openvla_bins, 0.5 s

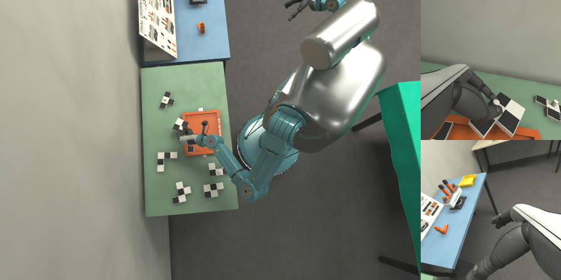R 382 -628 1318, -77 34 54, 1 -84 55, 96, tips 15 -12 123, 21 106 124, 4 106 125. L -147 -50 1367, -36 -51 78, 87 -48 9, 3, tips 15 -32 124, 16 -56 125, 7 -44 66. Base. Camera 1399, -1 -22 -98

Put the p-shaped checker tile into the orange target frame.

128 128 128 128 128 128 255 128 128 128 128 128 128 128 128 128 137 124 129 132 142 201 0 128 128 128 128 128 128 128 128 128 128 128 128
